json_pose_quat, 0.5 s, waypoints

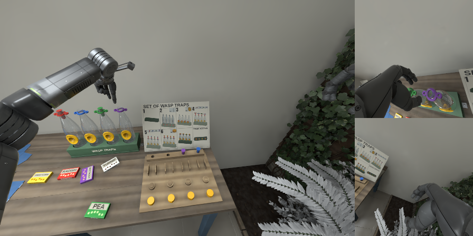R 379 -450 477, 0 1 -100, 100 -9 0, 52, tips 15 13 124, 24 80 125, 7 80 125, -10 40 66, -21 39 59. L 643 314 357, 3 8 -100, -79 -61 -7, 39, tips 15 -20 124, 24 -74 126, 6 -74 126, -10 -40 66, -22 -39 59. Base. Head 0 36. Camera 84 -10 645, 80 1 -59, 0 -100 -1
{"right": {"position": [0.379, -0.450, 0.477], "rotation": [0.004, -0.737, -0.676, -0.002], "gripper": 0.052, "thumb": [0.015, 0.013, 0.124], "index": [0.024, 0.080, 0.125], "middle": [0.007, 0.080, 0.125], "ring": [-0.010, 0.040, 0.066], "little": [-0.021, 0.039, 0.059]}, "left": {"position": [0.643, 0.314, 0.357], "rotation": [0.042, -0.896, 0.442, 0.006], "gripper": 0.039, "thumb": [0.015, -0.020, 0.124], "index": [0.024, -0.074, 0.126], "middle": [0.006, -0.074, 0.126], "ring": [-0.010, -0.040, 0.066], "little": [-0.022, -0.039, 0.059]}, "base": [0.000, 0.000, 0.000], "head": [0.001, 0.627]}

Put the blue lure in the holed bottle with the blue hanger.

{"right": {"position": [0.377, -0.436, 0.483], "rotation": [-0.001, -0.736, -0.677, 0.001]}, "left": {"position": [0.641, 0.328, 0.354], "rotation": [0.037, -0.897, 0.440, 0.003], "index": [0.023, -0.074, 0.125], "little": [-0.021, -0.039, 0.059]}, "base": [0.001, -0.007, 0.002], "head": [0.004, 0.629]}
